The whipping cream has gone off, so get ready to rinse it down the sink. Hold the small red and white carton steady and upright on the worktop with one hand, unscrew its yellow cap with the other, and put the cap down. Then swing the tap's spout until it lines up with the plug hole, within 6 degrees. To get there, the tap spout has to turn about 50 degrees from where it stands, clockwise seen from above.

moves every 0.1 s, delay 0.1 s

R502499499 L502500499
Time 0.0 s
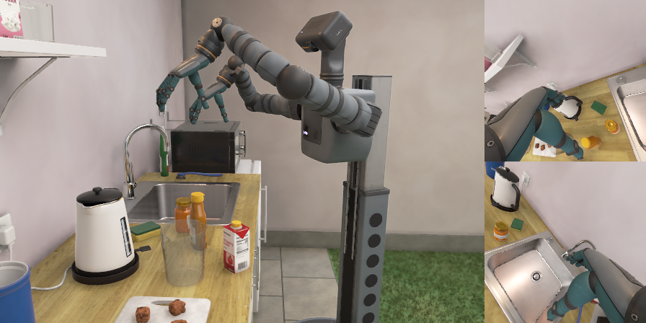C514 R470548603500600500405500469096t515488623i521606624m504606625r487607622l472604602e512537663 L461527515500600500595500531096t515512623i521394624m504394625r487393622l472396602e531511485

hold
Li501500500r500511501l500502501
R501500500 Li502500500m501500500r500542494l502524507
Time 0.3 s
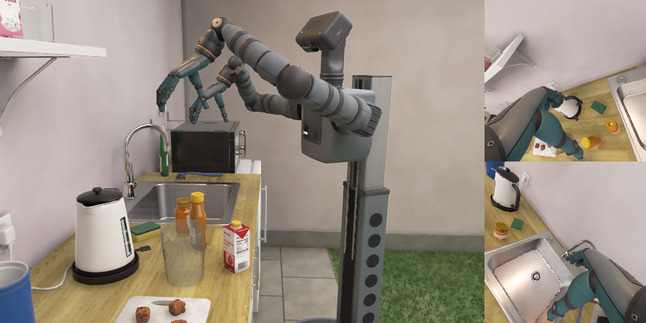C514 R470548603500600500405500469096t515488623i521606624m504606625r487607622l472604602e512537663 L461527515500600500595500531096t515512623i521394624m504394625r487393622l472396602e531511485

Li502500500m502500500r502563467l506554496
Lr503550448l507561468
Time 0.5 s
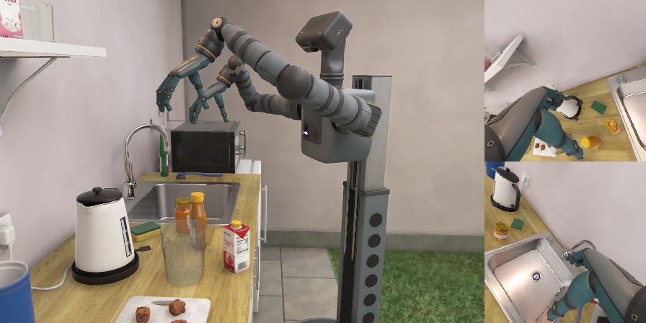C514 R470548603500600500405500469096t515488623i521606624m504606625r487607622l472604602e512537663 L461527515500600500595500531096t515512623i523395624m505394625r487424620l473412608e531511485

Ll505538455
Ll501511465
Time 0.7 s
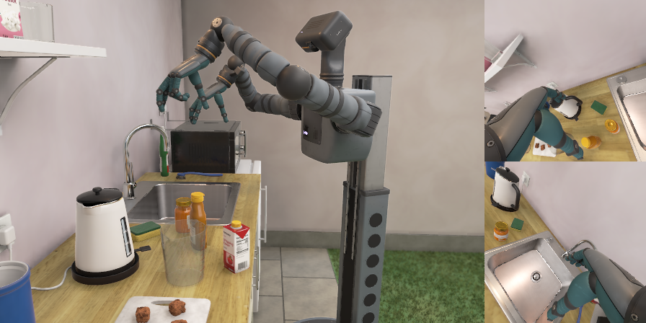C514 R470548603500600500405500469096t515488623i521606624m504606625r487607622l472604602e512537663 L461527515500600500595500531096t515512623i523394624m506394625r490460580l478459586e531511485

Ll500500486
Lr500500498l501500496
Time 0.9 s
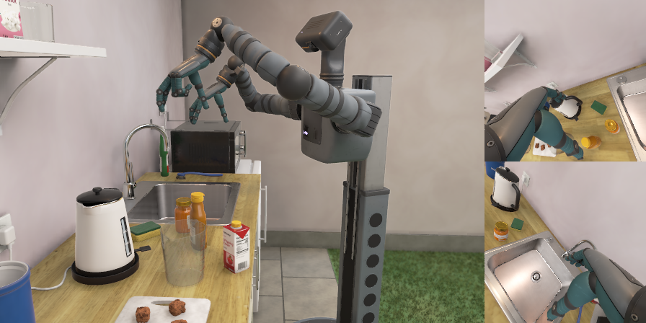C514 R470548603500600500405500469096t515488623i521606624m504606625r487607622l472604602e512537663 L461527515500600500595500531096t515512623i523394624m506394625r490460571l478462564e531511485

R502501499 L501501500r500499496l501499497
R502506499e498507499 L501506500l500499497e499507501
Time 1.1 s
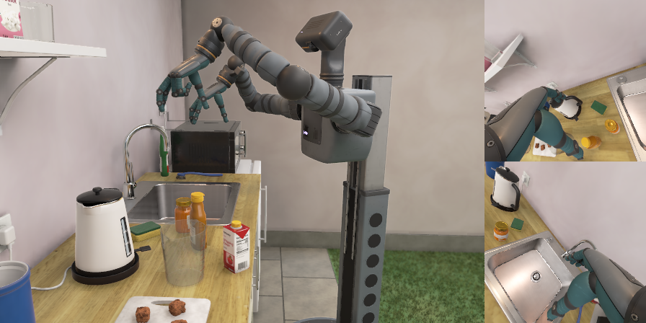C514 R470548603500600500405500469096t515488623i521606624m504606625r487607622l472604602e512537663 L461527515500600500595500531096t515512623i523394624m506394625r490460570l479462562e531511485

R501513499e498515498 L502514499r500500498e499515501
R501519499e498520499 L502520499r500500499e499521501
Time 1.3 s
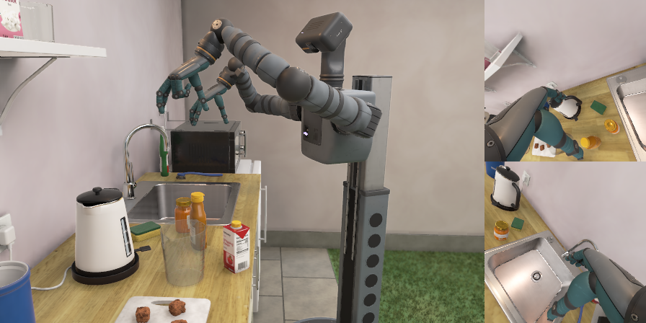C514 R470550603500600500405500469096t515488623i521606624m504606625r487607622l472604602e512538664 L461529515500600500595500531096t515512623i523394624m506394625r490460567l479461560e531512485

R501524499e501522500 L502524499e499524500
R502525500e501523501 L502525499e499524499
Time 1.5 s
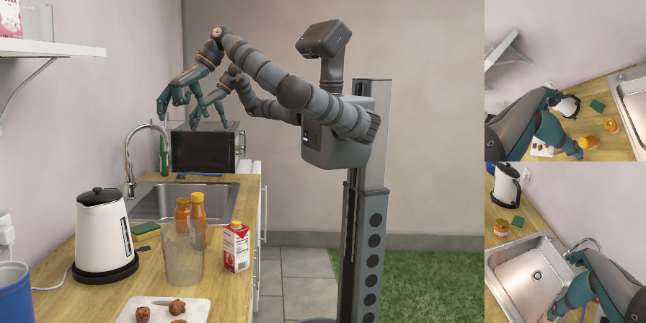C514 R470555603500600500405500469096t515488623i521606624m504606625r487607622l472604602e512542663 L461534515500600500595500531096t515512623i523394624m506394625r490460567l479461560e531517485

R502522500e500522500 L502522499e499522500
R501519499e499520499 L502519499e499520501
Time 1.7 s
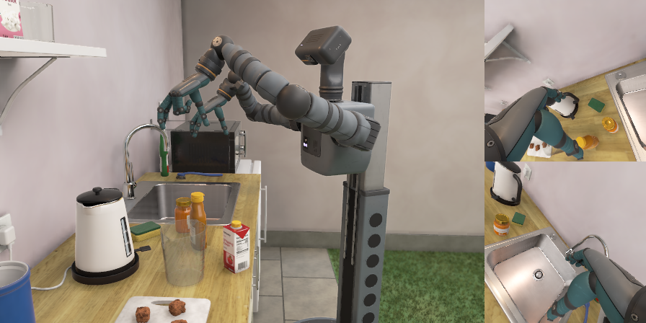C514 R470561603500600500405500469096t515488623i521606624m504606625r487607622l472604602e513547664 L461540515500600500595500531096t515512623i523394624m506394625r490460566l479461560e531522485

R501519499e498520499 L501519499e499520501
R501517499e498520498 L501518499e499519502
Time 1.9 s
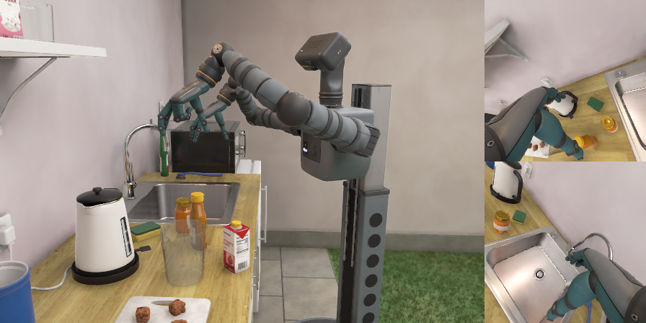C514 R470565603500600500405500469096t515488623i521606624m504606625r487607622l472604602e513552664 L461544515500600500595500531096t515512623i523394624m506394625r490460566l479461560e531527485

R502519500e498521499 L502520500e499521501
R502519500e499521499 L502519500e499521501
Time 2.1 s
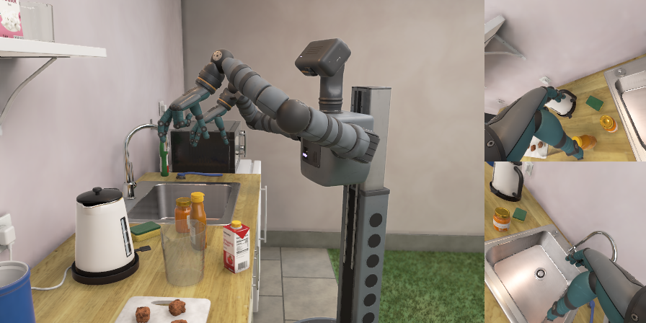C514 R470569603500600500405500469096t515488623i521606624m504606625r487607622l472604602e513556664 L461548515500600500595500531096t515512623i523394624m506394625r490460566l479461560e531531485

R501518499e498519499 L502518499e499519501
R501517499e498519499 L502517499e499519501
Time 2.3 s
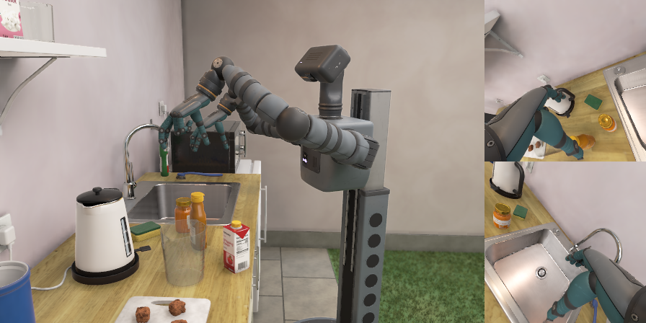C514 R470574603500600500405500469096t515488623i521606624m504606625r487607622l472604602e513561664 L461553515500600500595500531096t515512623i523394624m506394625r490460566l479461560e531535485

R501518499e499519499 L501518499e499519501
R502518500e499519499 L501518500e499519501
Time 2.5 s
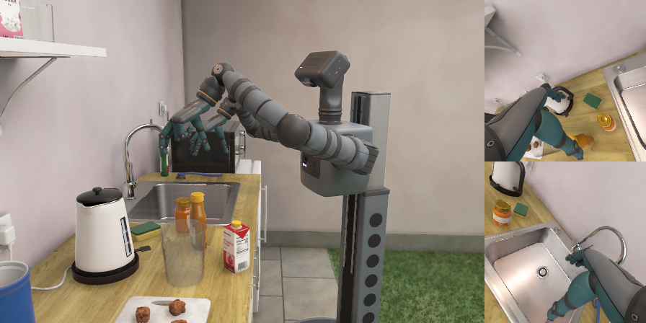C514 R470578603500600500405500469096t515488623i521606624m504606625r487607622l472604602e513564664 L461557515500600500595500531096t515512623i523394624m506394625r490460566l479461560e531539485

R502514500e497518498 L501515500e499516502
R501508499e495515496 L502508499e500512504
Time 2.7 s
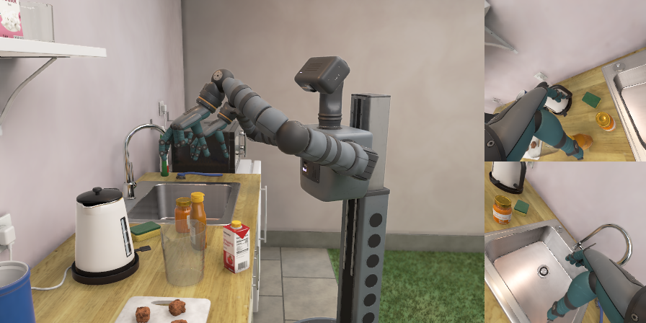C514 R470582603500600500405500469096t515488623i521606624m504606625r487607622l472604602e513569664 L461561515500600500595500531096t515512623i523394624m506394625r490460566l479461560e531543485

R501502499 L502502499
hold
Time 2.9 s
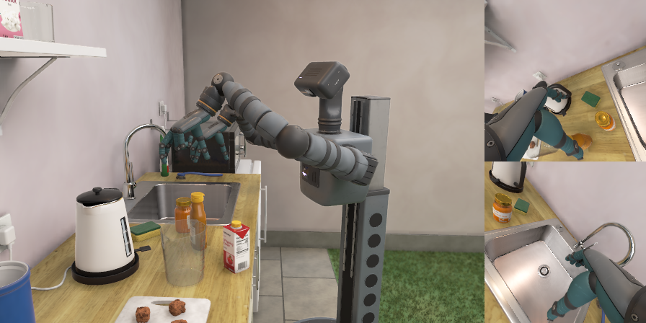C514 R470583603500600500405500469096t515488623i521606624m504606625r487607622l472604602e512572663 L461562515500600500595500531096t515512623i523394624m506394625r490460566l479461560e531546485

hold
hold
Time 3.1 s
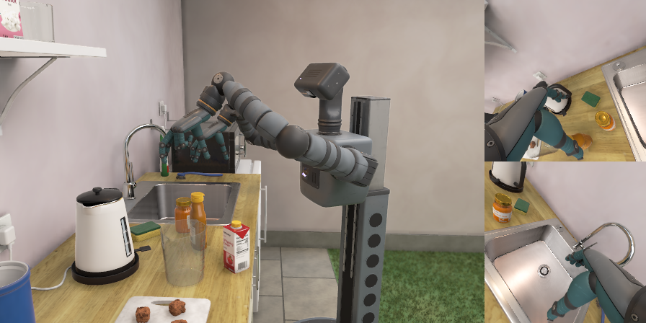C514 R470583603500600500405500469096t515488623i521606624m504606625r487607622l472604602e512572663 L461562515500600500595500531096t515512623i523394624m506394625r490460566l479461560e531546486

hold
R503500494499500500500t500505501i500495501m500495500r500495500l500497502 L504501495500502500500t500495501i500508501m500505500
R505501487498501500500 L509501490500505500500t500490501i500514501m500511500
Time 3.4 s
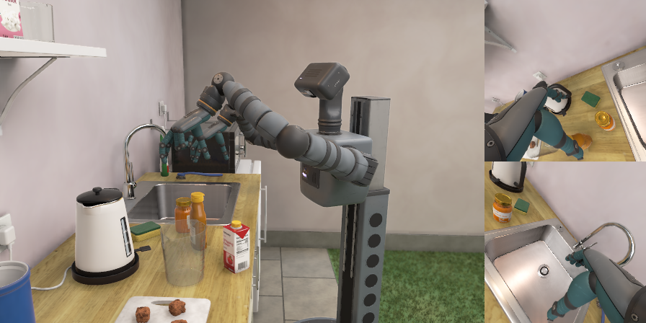C514 R470583603500600500405500469096t515488623i521606624m504606625r487607622l472604602e512572663 L461562515500600500595500531096t515512623i523394624m506394625r490460566l479461560e531546486

R508502476496502500500t500504501i500495501m500495500r500495500l500497502 L515501481500508500500t500489501i501514501m500512500
R511502467494502500500t500505500i500495500m500495500r500495500l500496502 L521501473500512500500t500487500i501511500m500512500
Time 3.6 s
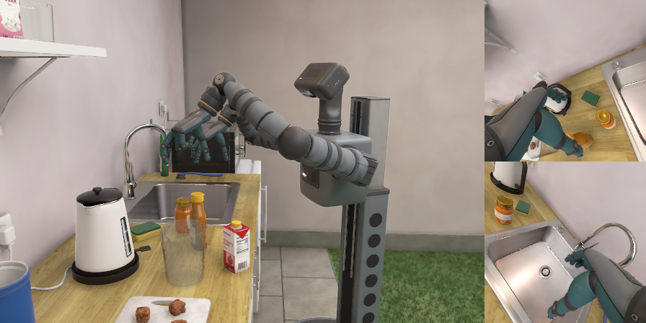C514 R471583601500600498405500470095t515492624i521601625m504602625r488602622l472602604e511572662 L463562513500600500596500528091t515507624i523403626m506399625r490460566l479461560e533547483

R513503459491503499500m500495500r500495500 L526501467501516500500t500488500i500511500m500512500
R515504453489504499500t500510502i500496501m500498501r500497500l500497501 L529502464501518500500t500488500i500511500m500512500
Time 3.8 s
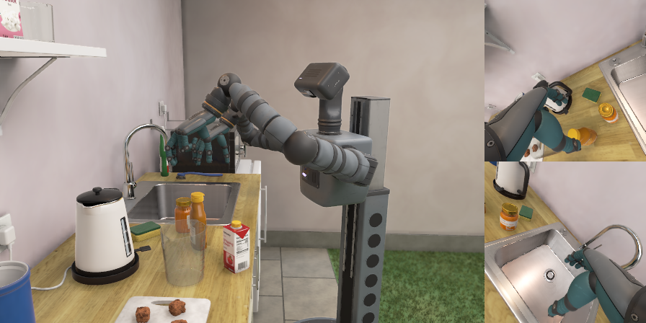C514 R473584594500600494404499471090t515494624i521599626m504600625r488600622l472600605e507573659 L467562508500600500598500519075t515499624i524411626m506407625r490460566l479461560e537549477

R516504452488505499500t500501500i500499500m500498500l500501500 L529502463500518500500t500487500i500511500m500512500
R516504452487505499500i500501500l500499500e480499474 L529503463500518500500t500489500i500505500m500510500
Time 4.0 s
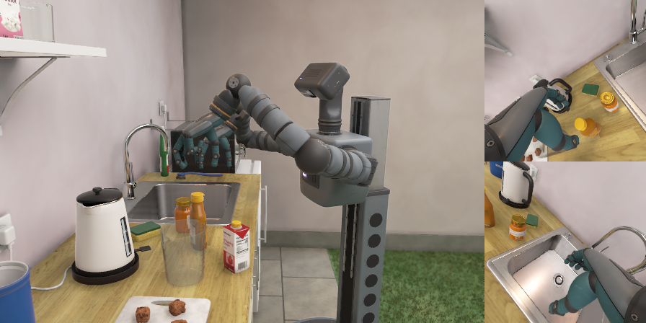C514 R476585583501599486403497474083t515498625i521596626m504597626r488597622l472598606e502574653 L473563500500600500600500506060t515492624i524418626m506415625r490460566l479461560e543553470

R515504453485505499500i500501499l501498501e483499473 L530505463500518500500t500497500i500504500m500505500
R515505453485506498500l501499501e482503468 L530507463500519500500t500498500m500503500
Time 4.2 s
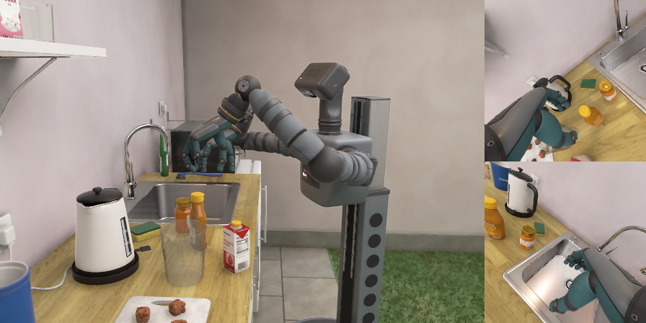C514 R480586572501597476402496478082t515499625i521596626m504596625r488597622l472598605e497573647 L479563492500600500600500492046t515484624i524424626m506422625r490460566l479461560e550556465

R516505453484506498500l501499501 L527511465500518500500t500499500i500503500
R515504453484506499500l500501500 L525514468500517500500t500490499i499506499m500505499r500500498l500499498
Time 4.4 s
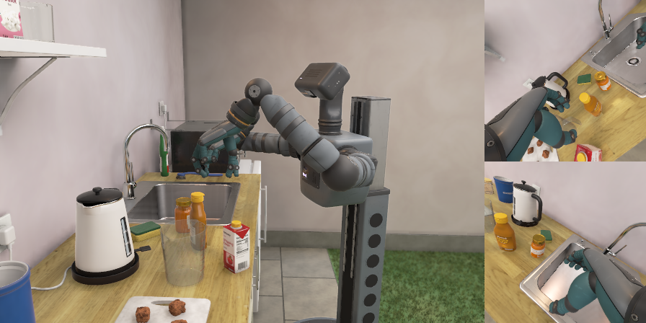C514 R483587561501594466402495483083t515497624i521596625m504596625r488597622l472597606e493574640 L486565483500600500598500478044t515483624i524425626m506424625r490460566l479461560e556560461

R515505453484506498500 L521516474499515500500t500499500i500501500m500501500r500500499l501500500
R516505453484506498500 L516516481499512500500t500501500i500498500
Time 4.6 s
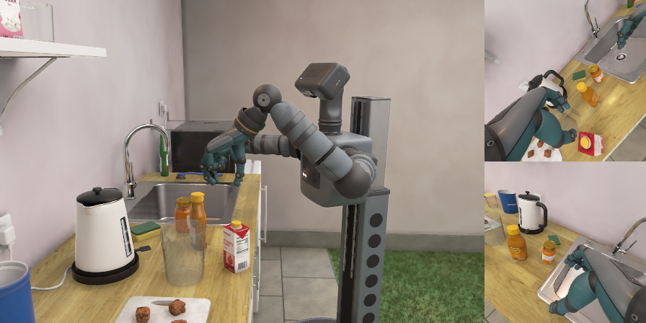C514 R486587550500589455401494488084t515497624i521596625m504596625r488597622l473597606e490575632 L491568476499600501594501466039t515480624i524427625m506426625r490460566l478461559e562563458

R516505454484506499500e493507458 L510512488500508499500t500503500r500500501l500500501e511504497
R515505454484506499500e496502459 L506507494500505499500t500501500
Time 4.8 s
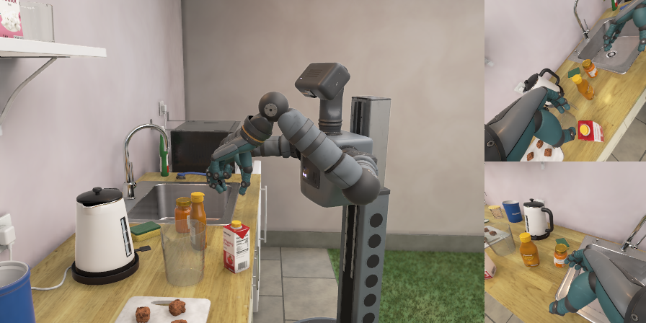C514 R490588539500583445400495493084t515497624i521596625m504596625r488597622l473597606e487578622 L495572471499600500590501457038t515480624i524427625m506426625r490460565l479461559e566565457

R515505454485506498500e497496461 L503503499
R515506454486505498500e501491459
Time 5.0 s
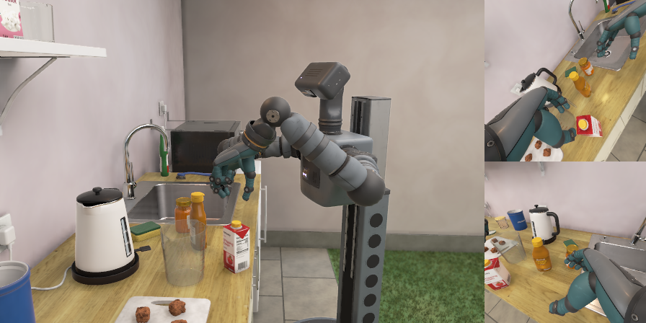C514 R493589528497576435400495498084t515497624i521596625m504596625r488597622l473597606e486578613 L496573470500600501588500453040t515481624i524426625m506426625r490460566l479461559e567565456

R514506453486505499500e504486458
R513506453487505499500e506483458
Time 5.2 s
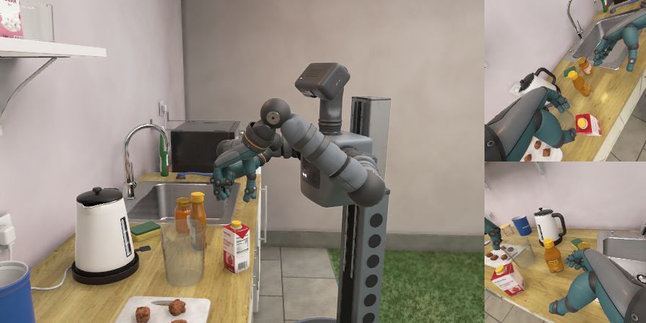C514 R496590517496569428400497502084t515497624i521596625m504596625r488597622l473597606e486576604 L496574469500600500588500453040t515481624i524425625m506426625r490460566l478461560e568566456

R509508454489504499500e510486459
R505509455490504499500e510490465
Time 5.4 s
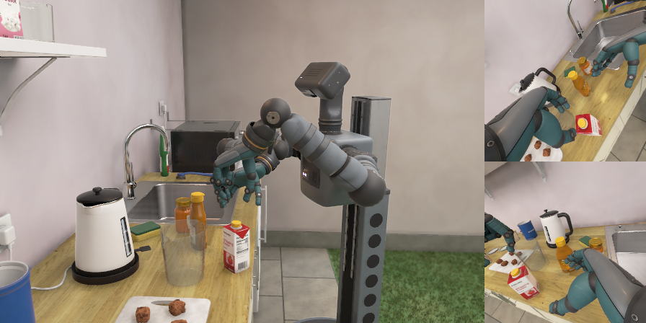C514 R499592506494562422400498507084t515497624i521596625m504596625r488597622l473597606e488572594 L496574469500600500588500453040t515481624i524425625m506426625r490460566l478461560e568566456

R500510463493503499500e510497472
R496509472496501500500
